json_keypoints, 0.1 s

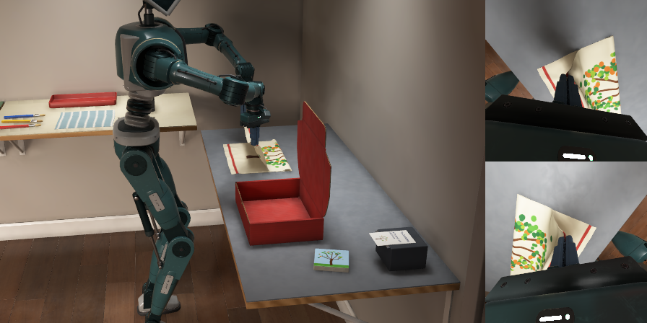R 402 -149 121, 0 0 -100, -82 -58 0, 2. L 407 145 120, 0 0 -100, 81 -58 0, 2. Base. Camera 35 -2467 996, 13 92 -38, 99 -14 -1
{"right": {"points": [402.4, -149.5, 240.9, 411.3, -142.5, 120.9, 393.0, -155.5, 120.9]}, "left": {"points": [406.3, 144.9, 239.7, 415.7, 138.8, 119.7, 397.9, 151.5, 119.7]}, "base": [0.0, 0.0, 0.000]}

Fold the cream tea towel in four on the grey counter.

{"right": {"points": [372.1, -153.0, 209.5, 380.4, -145.6, 89.5, 362.9, -157.9, 89.4]}, "left": {"points": [376.2, 143.6, 209.6, 384.7, 137.8, 89.6, 368.2, 149.6, 89.6]}, "base": [0.2, 0.2, 0.000]}
